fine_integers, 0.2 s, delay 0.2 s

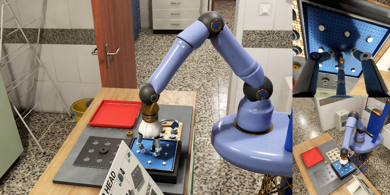R 463 199 76, 0 0 -100, 31 95 0, 20, tips 0 -18 146, 16 9 146, -15 8 146. Base. Camera 287 1148 841, 17 -86 -48, -98 -17 -5
46349,19897,7648,4848,30998,59,1999,0,-1836,14617,1626,929,14642,-1468,839,14600,0,0,0

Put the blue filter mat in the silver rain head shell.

46356,19912,7342,4829,30986,69,2203,0,-2011,14642,1749,996,14653,-1605,911,14628,-6,-2,1
